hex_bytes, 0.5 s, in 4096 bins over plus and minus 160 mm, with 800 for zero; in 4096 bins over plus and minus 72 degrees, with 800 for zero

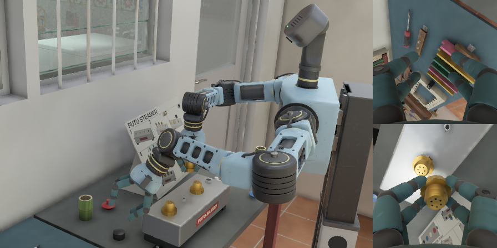R 57 640 1386, 1 100 0, -100 1 -6, 25, tips 19 -19 130, 19 23 130, -19 22 130, -19 -20 130. L -125 620 1061, -57 82 -7, 82 56 -11, 46, tips 19 31 131, 19 -32 131, -19 -31 131, -19 31 131. Base. Camera 826, 2 33 94, 100 -7 0

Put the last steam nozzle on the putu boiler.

B6A9477E97FE7FA506E8280080080080080080080080C80080080080080080080080080080096A800800800800800800800800800800800800800800800
